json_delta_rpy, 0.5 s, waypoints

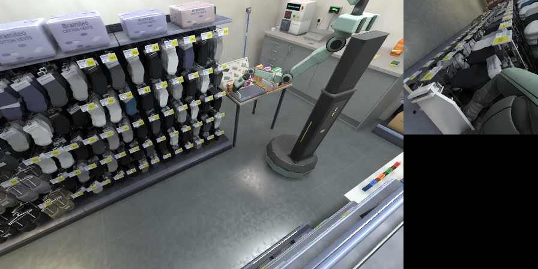R 575 529 888, 37 4 -93, -11 99 0, 0, tips 20 47 148, 31 66 149, 8 65 150, -14 51 68. Base. Camera -870 1412 1900, 67 -20 -71, -35 -93 -6

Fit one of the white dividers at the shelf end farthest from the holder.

{"arm": {"position": {"x": 0.4, "y": 0.3, "z": -6.7}, "rotation": {"roll": 0.6, "pitch": -0.4, "yaw": 0.9}, "thumb": {"thumb_x": 2.8, "thumb_y": 24.9, "thumb_z": -10.2}, "index": {"index_x": -2.4, "index_y": -10.9, "index_z": -4.4}, "middle": {"middle_x": -1.2, "middle_y": -12.1, "middle_z": -6.2}, "ring": {"ring_x": 0.0, "ring_y": -0.4, "ring_z": 0.2}}}
